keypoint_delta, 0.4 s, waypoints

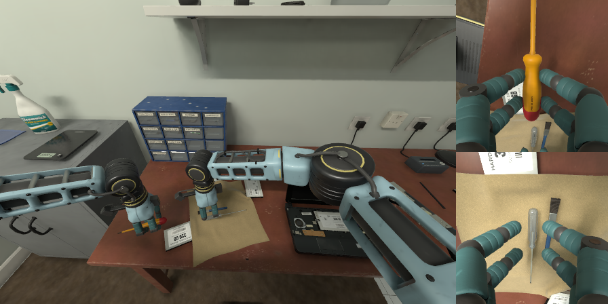R -70 517 303, 0 100 0, -28 0 96, 22, tips 19 -19 131, 19 19 131, -19 20 131, -19 -19 131. L -243 497 246, 0 100 1, -28 0 96, 13, tips 19 15 130, 19 -14 131, -19 -17 131, -19 17 131. Base. Camera 583, 0 63 77, 100 0 0

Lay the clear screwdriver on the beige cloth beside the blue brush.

R501500500499500504502500495t500500500i500500500m500500500r500500500 L502500500504501488497500512t500489495i500519491m500521491r500480492 B500500500
